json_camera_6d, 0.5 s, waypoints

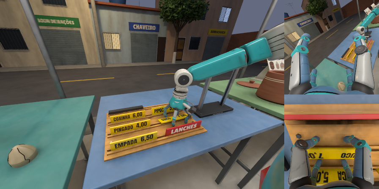R 173 124 491, 0 91 41, -88 -19 44, 82, tips 0 -47 123, 47 0 123, 0 48 123, -48 0 123. L -344 -83 43, 43 -32 84, 86 -13 -49, 126, tips 0 73 123, 73 0 123, 0 -73 123, -73 0 123. Base. Head -37 25. Camera 338, 0 -90 -43
{"right": {"position": [0.173, 0.124, 0.491], "rotation": [-0.477, 0.366, -0.799, -0.879, -0.193, 0.436], "gripper": 0.082, "thumb": [0.000, -0.047, 0.123], "index": [0.047, 0.000, 0.123], "middle": [0.000, 0.048, 0.123], "ring": [-0.048, 0.000, 0.123]}, "left": {"position": [-0.344, -0.083, 0.043], "rotation": [-0.270, -0.938, -0.220, 0.860, -0.132, -0.492], "gripper": 0.126, "thumb": [0.000, 0.073, 0.123], "index": [0.073, 0.000, 0.123], "middle": [0.000, -0.073, 0.123], "ring": [-0.073, 0.000, 0.123]}, "base": [0.000, 0.000, 0.000], "head": [-0.638, 0.443]}

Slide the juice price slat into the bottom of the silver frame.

{"right": {"position": [0.173, 0.123, 0.492], "rotation": [-0.477, 0.383, -0.791, -0.879, -0.210, 0.429], "gripper": 0.082, "thumb": [0.000, -0.048, 0.123], "index": [0.048, 0.000, 0.123], "middle": [0.000, 0.048, 0.123], "ring": [-0.048, 0.000, 0.123]}, "left": {"position": [-0.344, -0.083, 0.043], "rotation": [-0.270, -0.938, -0.219, 0.860, -0.132, -0.492], "gripper": 0.126, "thumb": [0.000, 0.073, 0.123], "index": [0.073, 0.000, 0.123], "middle": [0.000, -0.073, 0.123], "ring": [-0.073, 0.000, 0.123]}, "base": [0.000, 0.000, 0.001], "head": [-0.637, 0.444]}
